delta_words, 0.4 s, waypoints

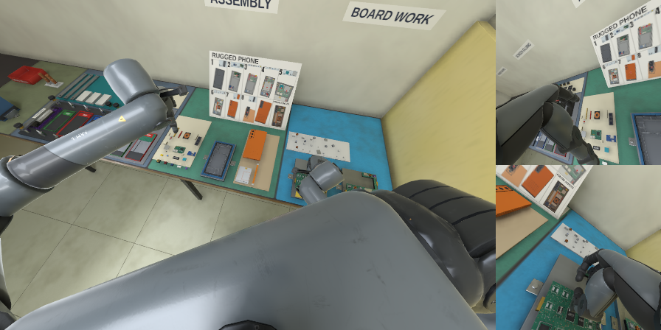R 262 637 310, 1 100 0, 39 -1 92, 3, tips 17 32 107, 25 59 108, 6 44 74, -13 40 66. L -253 408 409, 0 100 0, 34 0 -94, 96, tips 17 13 122, 29 -106 123, 6 -107 125, -18 -107 121. Base. Camera 677, 0 88 48, 100 0 0

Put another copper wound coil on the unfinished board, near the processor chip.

R left 2 down 1 away 108 ccw 7 close 1t500501501i500501501m500500501r500500501 L down 1 away 1 tipaway 0 B500500500
